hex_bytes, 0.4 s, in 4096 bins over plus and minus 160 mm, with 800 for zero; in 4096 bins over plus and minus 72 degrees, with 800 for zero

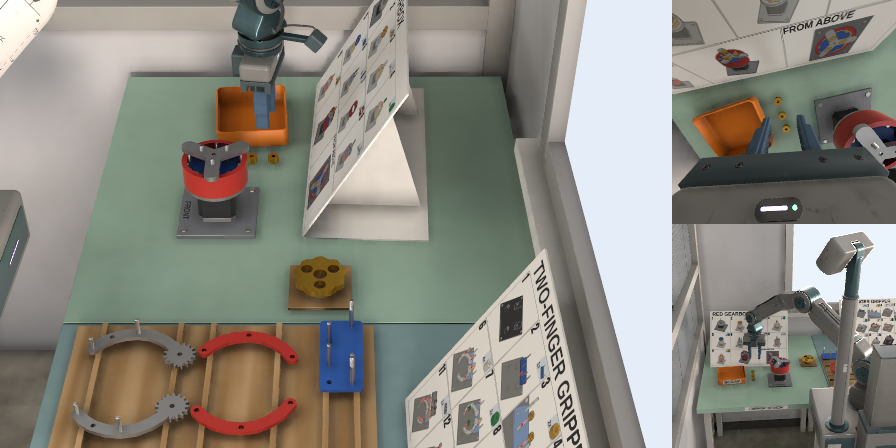R -114 1002 1476, 1 100 1, -16 1 -99, 36. Base. Camera 1104, 0 64 77, 100 0 0

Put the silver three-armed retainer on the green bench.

654B4F56F80080A966ACB800800800
